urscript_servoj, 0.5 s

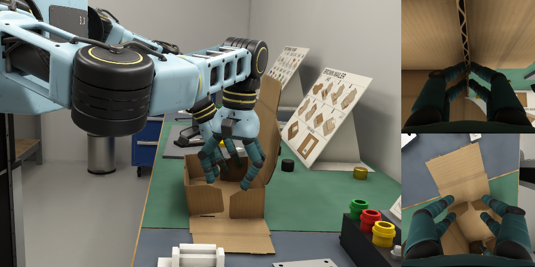R joints 72 32 -75 100 -101 97 75, 453 -92 103, -5 3 -100, -98 17 6, 47, tips 19 -32 131, 19 32 131, -19 32 131, -19 -32 131. L joints 63 56 -87 127 -143 79 172, 454 177 45, 48 5 -87, -10 100 0, 0, tips 19 5 130, 19 -6 131, -19 -6 130, -19 6 130. Torso joints 733. Base. Camera 458 -860 357, -8 97 -22, 99 9 4
servoj([1.2583, 0.5652, -1.3043, 1.7379, -1.7546, 1.6991, 1.3042]) # right
rq_move(147) # right
set_thumb([0.019, -0.032, 0.131]) # right
set_index([0.019, 0.032, 0.131]) # right
set_middle([-0.019, 0.032, 0.131]) # right
set_ring([-0.019, -0.032, 0.131]) # right
servoj([1.1042, 0.9696, -1.5164, 2.2226, -2.4899, 1.3814, 3.0106]) # left
rq_move(255) # left
set_thumb([0.019, 0.005, 0.130]) # left
set_index([0.019, -0.006, 0.131]) # left
set_middle([-0.019, -0.006, 0.130]) # left
set_ring([-0.019, 0.006, 0.130]) # left
set_torso([0.733])
set_base([0.000, 0.000, 0.0000])

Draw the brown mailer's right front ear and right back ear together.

servoj([1.2339, 0.5825, -1.3408, 1.7204, -1.7733, 1.6551, 0.9778]) # right
servoj([1.1028, 0.9663, -1.5193, 2.2148, -2.4905, 1.3810, 3.0073]) # left
set_thumb([0.018, -0.022, 0.112]) # left
set_index([0.019, 0.033, 0.096]) # left
set_middle([-0.019, 0.031, 0.101]) # left
set_ring([-0.019, -0.031, 0.098]) # left
set_base([0.000, 0.000, -0.0002])
